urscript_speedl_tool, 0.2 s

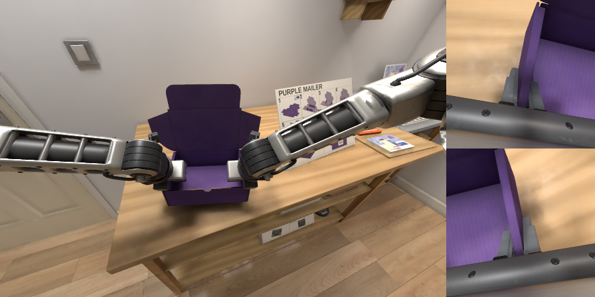R 63 371 322, -3 86 51, 100 0 7, 9. L -157 369 314, -4 86 50, 100 1 6, 9. Base. Head -8 38. Camera 425, 0 62 79, 100 0 0

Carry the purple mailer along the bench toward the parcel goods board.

speedl(in_tool([-0.120, -0.017, -0.138, 0.00, 0.00, 0.00]), a=5) # right
rq_move(240) # right
speedl(in_tool([-0.115, -0.015, -0.136, 0.00, 0.00, 0.00]), a=5) # left
rq_move(240) # left
set_base([0.000, 0.000, 0.00])
set_head([0.00, 0.00])
